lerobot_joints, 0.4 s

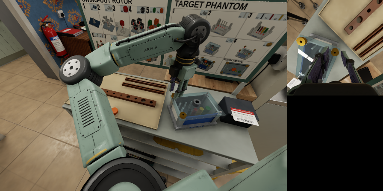R joints -11 103 66 113 -112 -106 158, 500 -300 997, 0 0 -100, 100 7 0, 36. Torso joints 618. Base. Head -23 47. Camera 229 -31 1347, 63 -27 -73, -39 -92 0
{"j1.pos": -11.2, "j2.pos": 103.1, "j3.pos": 66.0, "j4.pos": 113.2, "j5.pos": -112.1, "j6.pos": -106.0, "j7.pos": 158.0, "grip.pos": 30, "t1.pos": 617.5, "forward.pos": 0.0, "left.pos": 0.0, "turn_left.pos": 0.0, "pan.pos": -23.0, "tilt.pos": 47.0}

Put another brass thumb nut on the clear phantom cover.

{"j1.pos": -22.2, "j2.pos": 107.8, "j3.pos": 63.6, "j4.pos": 114.2, "j5.pos": -117.7, "j6.pos": -105.2, "j7.pos": 134.4, "grip.pos": 30, "t1.pos": 617.0, "forward.pos": 0.0, "left.pos": 0.0, "turn_left.pos": 0.0, "pan.pos": -22.9, "tilt.pos": 47.0}
